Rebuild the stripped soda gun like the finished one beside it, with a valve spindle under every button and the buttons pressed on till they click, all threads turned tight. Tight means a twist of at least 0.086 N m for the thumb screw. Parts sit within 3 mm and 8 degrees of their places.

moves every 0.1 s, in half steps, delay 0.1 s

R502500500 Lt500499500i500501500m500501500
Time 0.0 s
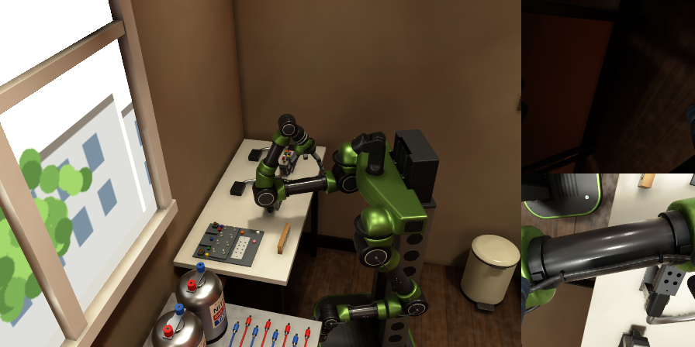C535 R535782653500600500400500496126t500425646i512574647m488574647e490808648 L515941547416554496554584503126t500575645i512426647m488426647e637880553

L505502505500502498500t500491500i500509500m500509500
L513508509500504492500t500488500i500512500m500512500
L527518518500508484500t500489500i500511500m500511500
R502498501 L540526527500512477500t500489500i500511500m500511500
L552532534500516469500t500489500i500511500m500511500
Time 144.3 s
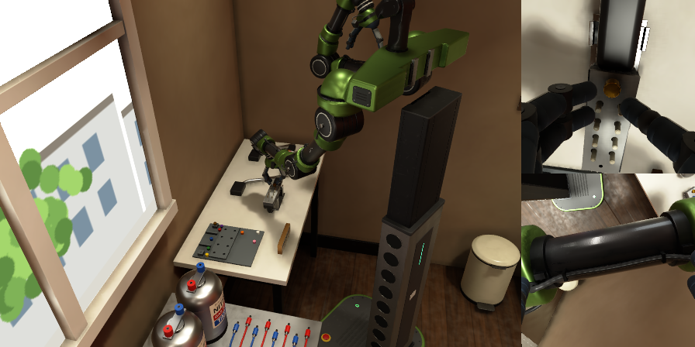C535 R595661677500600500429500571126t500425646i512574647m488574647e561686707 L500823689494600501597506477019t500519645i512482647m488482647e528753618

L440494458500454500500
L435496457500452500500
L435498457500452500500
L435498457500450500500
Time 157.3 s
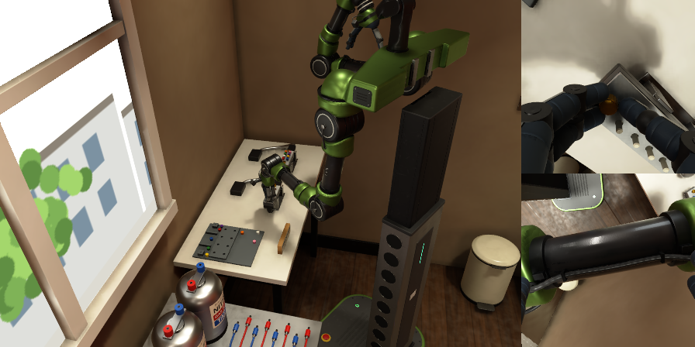C535 R595660677500600500429500571126t500425646i512574647m488574647e561686707 L494828664501600497460503592009t500518645i512493647m488491647e549771578

L501500498500582500500t500491497i500505497m500508497
L500498498500618500500t500494498i500503498m500505498
L500498498502636500500t500494498i500503499
L500498500501642498500t500493498m500505498
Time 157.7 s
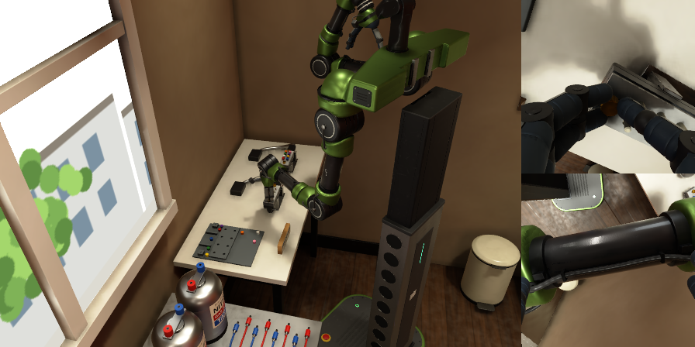C535 R595660677500600500429500571126t500425646i512574647m488574647e561686707 L494828664500600496485504599005t500515645i512495645m488493646e547771579

L500498500501644498500t500492497i500503499
L500498500501644498500m500506498
L500498500501642498500m500505498
L502496500501606498500t500497499i500501499m500502499
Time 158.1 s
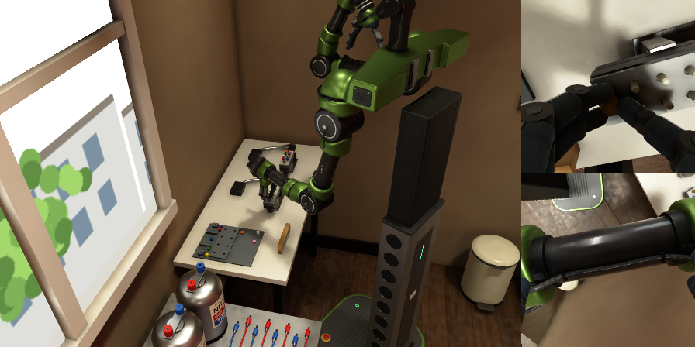C535 R595660677500600500429500571126t500425646i512574647m488574647e561686707 L493828664497600497568504573004t500515645i512495645m488493646e540768587

L502494500t500501500i500499500m500499500
L502494500500488498500t500502500i500498500m500498500
L502492500500428498500t500503500i500497500m500497500
L503494497500384500500
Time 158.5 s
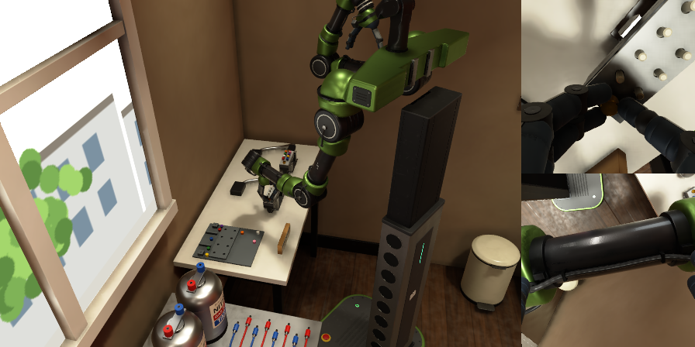C535 R594661677500600500429500571126t500425646i512574647m488574647e561686706 L493828664497600500593503537006t500516645i512494645m488492647e535766592

L503496497500364500500
L503498497500358500500
L502500500502356500500t500500501i500500501m500502500
L502502500502358501500t500497501i500502501m500505500
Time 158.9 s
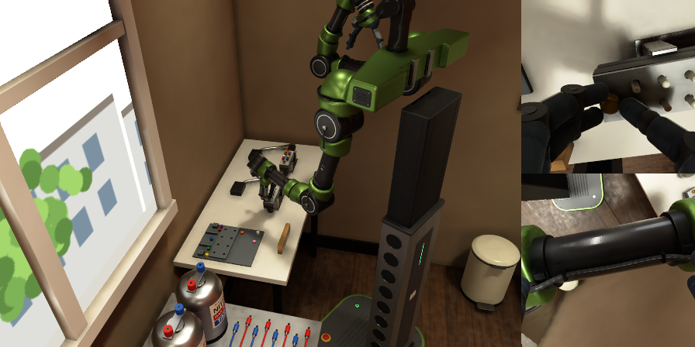C535 R595660677500600500429500571126t500425646i512574647m488574647e561686706 L493827664498600497545504589011t500518645i512492645m488489647e542769584

L502502501502360501500i500503501
L502502501502394501500t500496500i500504500m500502500
L502500501504438501500t500498499i500501499m500502498
L502500500502474501500t500495498i500503498m500506497
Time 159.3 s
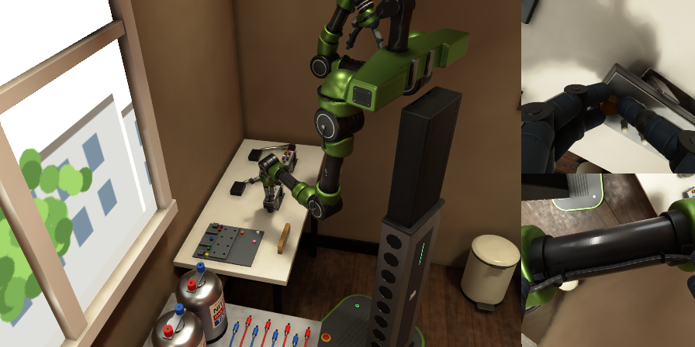C535 R595660677500600500429500571126t500425646i512574647m488574647e561686707 L493828664501600496470504595007t500516646i512494647m488491647e548771578

L504500499500494502500t500494497i500503498m500508496
L501498498500530500500t500496498m500507497
L501498498500574500500t500495498m500508497
L501498498500612500500m500507498
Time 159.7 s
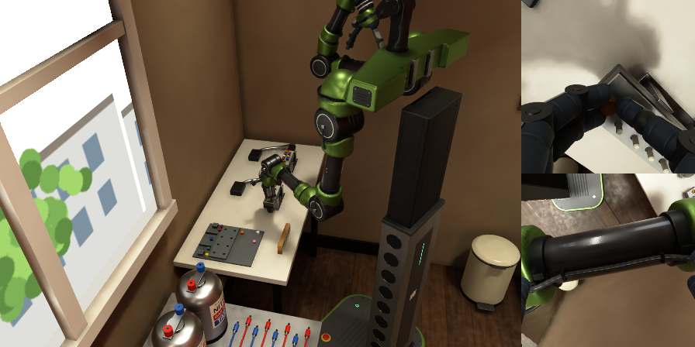C535 R594660677500600500429500571126t500425646i512574647m488574647e561686707 L494828664501600497463503593005t500515645i512494646m488492646e549771578

L500498498502632500500m500506498
L500498500502642500500
L500498500501644498500
L500498500501646498500t500493497i500503499
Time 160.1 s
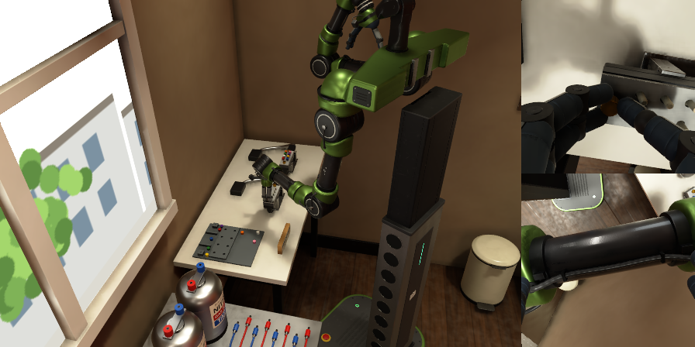C535 R595661677500600500429500571126t500425646i512574647m488574647e561686707 L493828664498600496529504596004t500516645i512495645m488493646e544770582

L500498500501644498500t500492497m500507497
L500496500501616498500t500491497
L502496500500570498500
L501496498500532498500
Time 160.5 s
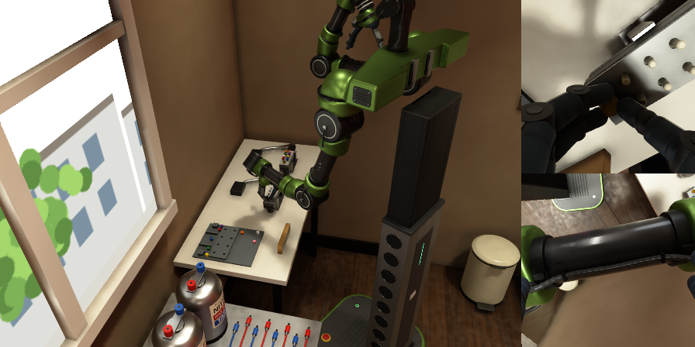C535 R595660677500600500429500571126t500425646i512574647m488574647e561686707 L493828664497600499589503546004t500515645i512496645m488493646e536767591

Lm500508497
Lt500495498i500501500m500506498
hold
Lt500496499m500504498
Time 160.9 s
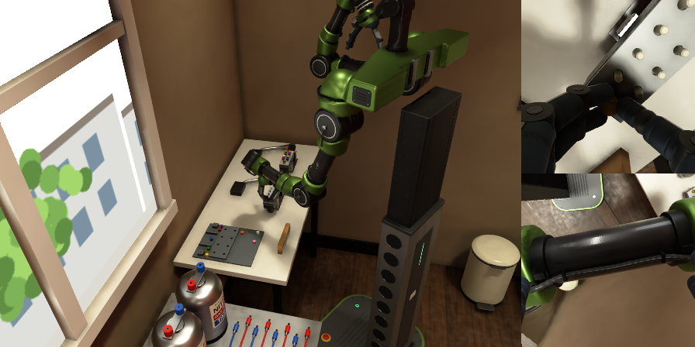C535 R594660677500600500429500571126t500425646i512574647m488574647e561686706 L493828664498600499594502533004t500515645i512495646m488493647e535766593

L501496498t500498500i500501500m500501500
L502496500500488500500t500501500i500499500m500499500
L502494500500450500500t500502500i500498500m500498500
L501494498500406500500t500503499i500497499m500497499
L503494497500376500500
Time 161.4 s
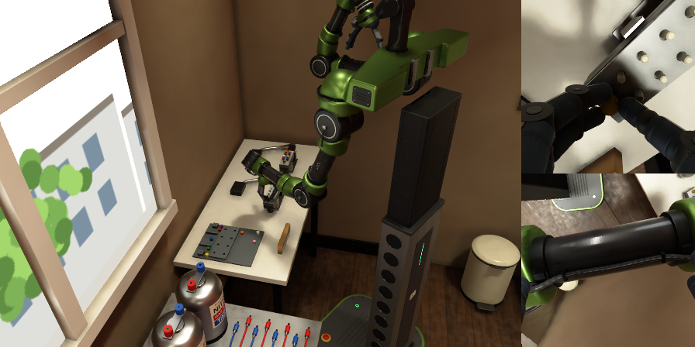C535 R594660677500600500429500571126t500425646i512574647m488574647e561686706 L493828664497600499588503547008t500517645i512494646m488490647e535766592

L503496497500362500500i500498500
L504500499500356500500
L502502500502356501500t500498501i500502501m500504500
L502502501502358501500i500502501
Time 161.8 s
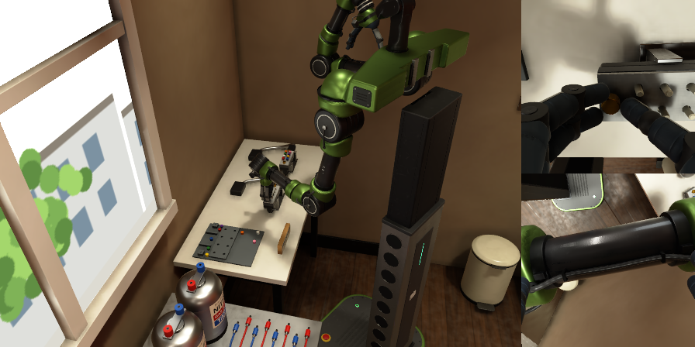C535 R595660677500600500429500571126t500425646i512574647m488574647e561686706 L493828664499600496529504595011t500519644i512492645m488489646e543770583

L502502501503368503500i500503501
L502500501504406501500t500501500i500499500m500501500
Lt500498499i500501499m500503499
L502500500t500494498i500504498m500505498
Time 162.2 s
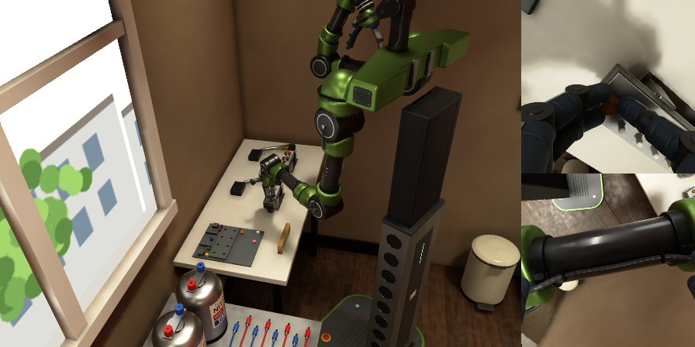C535 R595660677500600500429500571126t500425646i512574647m488574647e561686707 L493828664501600497464503593008t500517645i512494646m488491647e549771578

L504498499500502500500t500494498i500504498
L501498498498544500500t500496499
L501498498498586500500t500496499i500504499m500506498
L501498498500620500500i500503499
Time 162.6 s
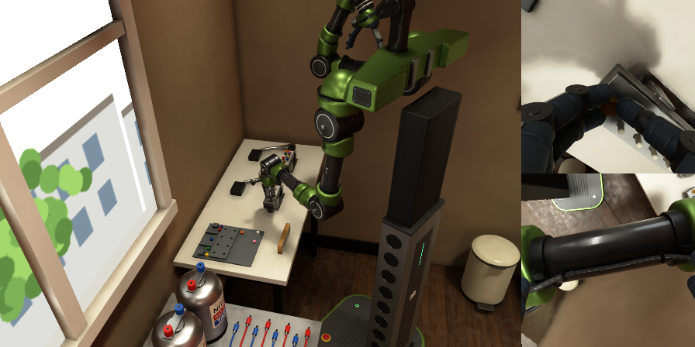C535 R594660677500600500429500571126t500425646i512574647m488574647e561686707 L493828664501600497465503594005t500515644i512495645m488491647e549771578

L502498500502636500500
L502500500504642499500m500504498
L500498500504646499500t500494497m500505498
L500498500501646498500t500493497i500503499
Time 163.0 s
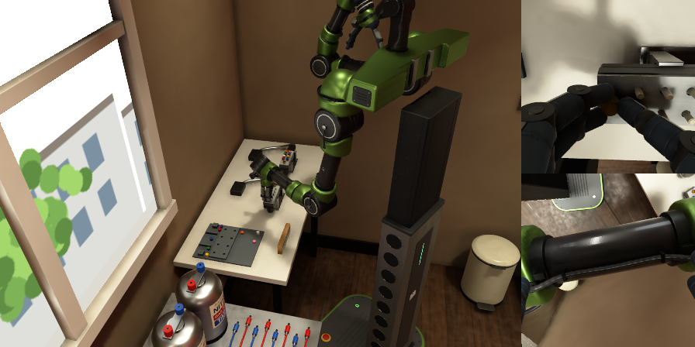C535 R594661677500600500429500571126t500425646i512574647m488574647e561686707 L493828664498600497545504589004t500516645i512496645m488493646e544770582

L500498500501638498500t500494498
L502496500500602498500t500498500i500501500m500502500
L504494499500552498500t500501500i500499500m500499500
L504494499500482498500t500502500i500497500m500498500
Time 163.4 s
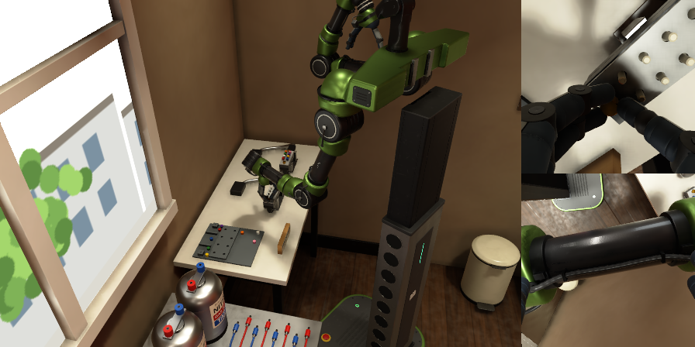C535 R595661677500600500429500571126t500425646i512574647m488574647e561686707 L493828664497600499592503539005t500516645i512496646m488492647e536767591

L501494498500422500500t500503500i500497500m500497499
L501494498500380500500
L503496497500362500500t500501500
L504498499500356500500i500499500
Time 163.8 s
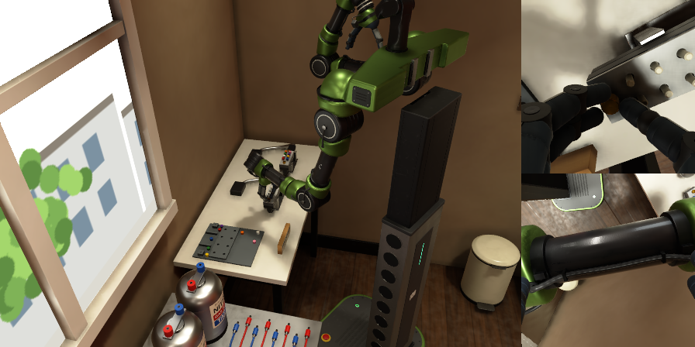C535 R594660677500600500429500571126t500425646i512574647m488574647e561686706 L493828664498600497568503573010t500518645i512493646m488489646e538768588

L502502500502356501500t500499501i500501501m500502501
L502502501502358501500t500497501i500503501m500504501
L502502501502364501500
L502500501504398501500t500501500m500506500
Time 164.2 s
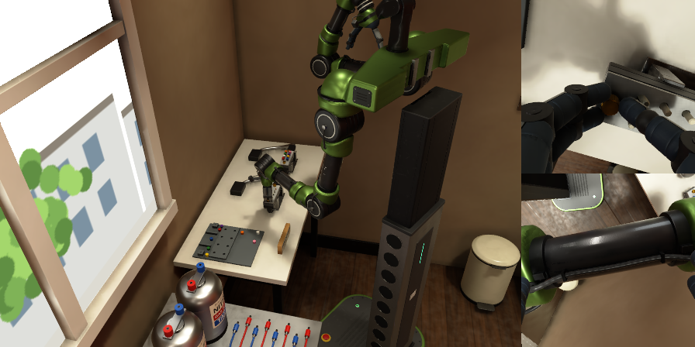C535 R595660677500600500429500571126t500425646i512574647m488574647e561686706 L493828664501600496493504600007t500517645i512494647m488491647e546770580

Lt500498499i500501499m500503498
L502500500502476501500t500494498i500503498m500505497
L502500500500496502500t500491497i500506497m500508496
L501500498498534500500t500493498i500505498m500507497
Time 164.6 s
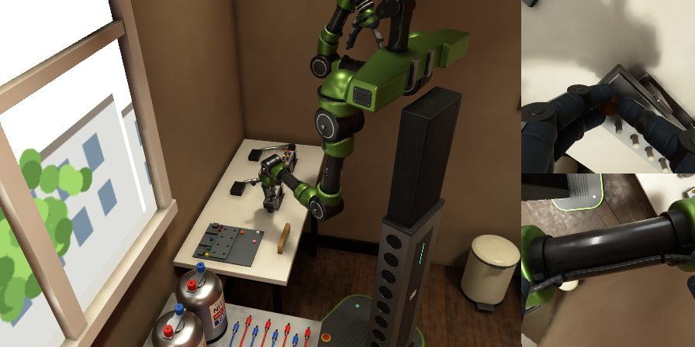C535 R594660677500600500429500571126t500425646i512574647m488574647e561686707 L493828664501600498460502592004t500515645i512496646m488491647e549771577

L503498497498578500500t500495498
L501498498500616500500i500503499
L501498498502634500500t500494498
L502498500501642498500t500492497m500507497
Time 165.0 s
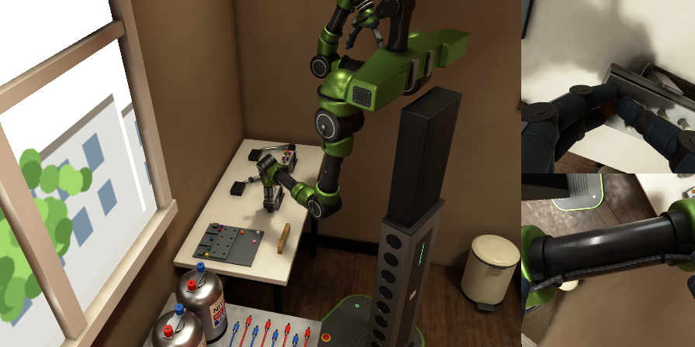C535 R594661677500600500429500571126t500425646i512574647m488574647e561686707 L493828664500600496492504600003t500515645i512498645m488492647e547771579

L500498500501644498500t500491497i500504498
L500498500501646498500m500507497
L500498500501644498500t500492497
L502496500501610498500t500496499i500501500m500503499
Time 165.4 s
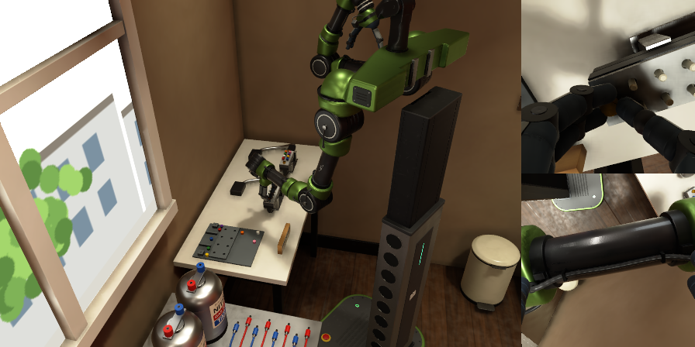C535 R595660677500600500429500571126t500425646i512574647m488574647e561686707 L493828664497600498574504567003t500515645i512498645m488493647e540769586

L504494499500564498500t500501500i500499500m500499500
L503494497500496498500t500502500i500498500m500498500
L501494498498432499500t500503500i500497500m500497500
L501494498500388500500t500503500i500496500
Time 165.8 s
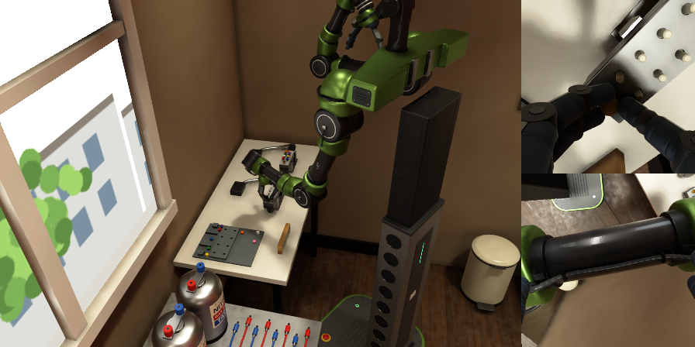C535 R594661677500600500429500571126t500425646i512574647m488574647e561686706 L493828664497600499592503539006t500516645i512497646m488491647e535766592

L503496497500366500500
L503498497502358500500t500503500
L502500500502356500500t500503501i500499501m500503500
L502502501502358500500i500503501m500506500
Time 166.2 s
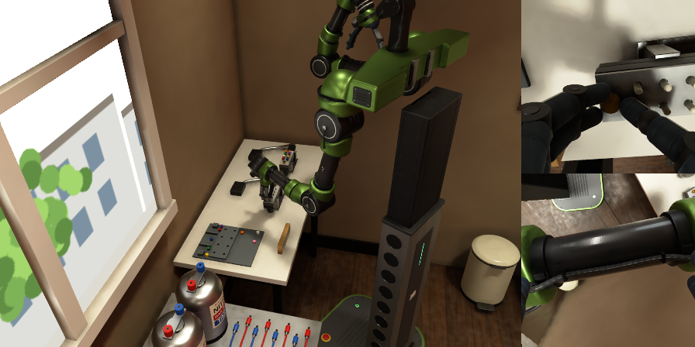C535 R595660676500600500429500571126t500425646i512574647m488574647e561686706 L493828664499600496537504593011t500519645i512493646m488489647e542769584

L502502501502360501500
L500502502503388503500t500499500i500501500m500502499
L500500502503432503500t500497499i500502498m500503498
Lt500493497i500504497m500506496
